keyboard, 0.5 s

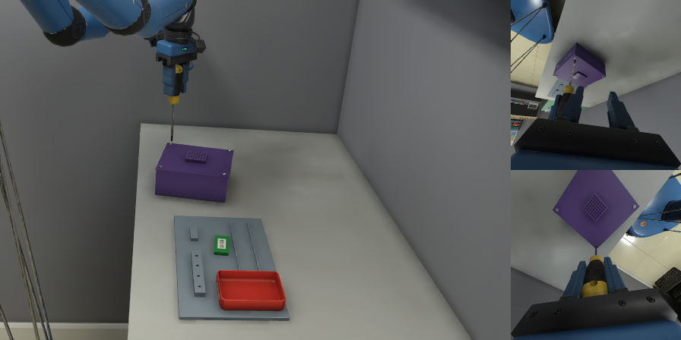R -145 511 1633, 1 100 3, -63 3 -78, 32. L -146 485 1742, 42 80 -44, 81 -11 58, 44. Base. Camera 735, 4 40 92, 99 -11 0

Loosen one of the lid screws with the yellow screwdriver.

R> a3 s1 e61 j2 x32
